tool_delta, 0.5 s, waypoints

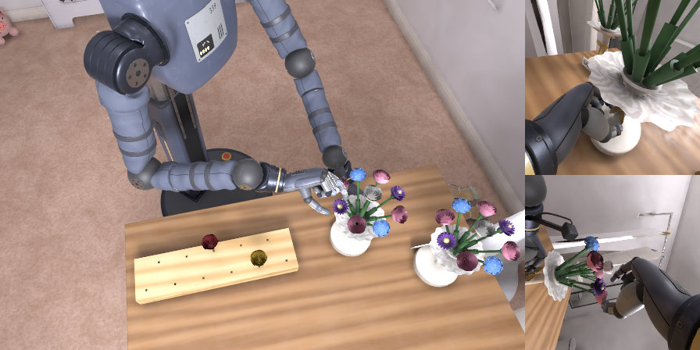R 165 812 393, 67 50 -55, 74 -50 46, 27, tips 14 17 124, 15 75 125, 7 45 63, -10 43 57, -22 41 51. L 263 1049 422, -20 64 -74, -96 0 26, 20, tips 14 -21 124, 15 -67 125, 7 -45 63, -10 -42 57, -22 -41 52. Base. Camera 1095, -1 86 50, 100 1 0

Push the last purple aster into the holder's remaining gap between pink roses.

R424436441500500500517t501489500i500513500m500499511r500498507l500498507 L471501405500500500520t502513500i499484500m499501511r500502508l500501506 B500500500
